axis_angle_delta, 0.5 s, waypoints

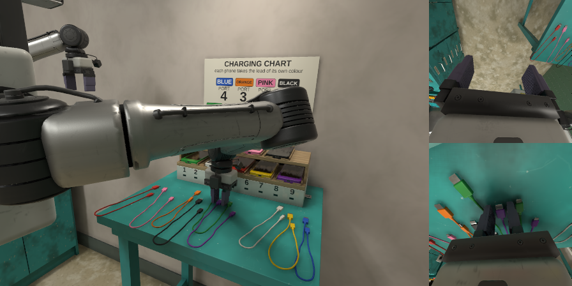R 544 -178 16, 0 0 -100, 10 -100 0, 26. L 400 366 358, 0 1 -100, 16 -99 -1, 94. Base. Camera -54 -552 383, 80 54 -24, 56 -82 3

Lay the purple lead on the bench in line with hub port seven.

right position: 0.0 0.0 0.5; gripper: 0.0
base: 0.0 0.0 0.0
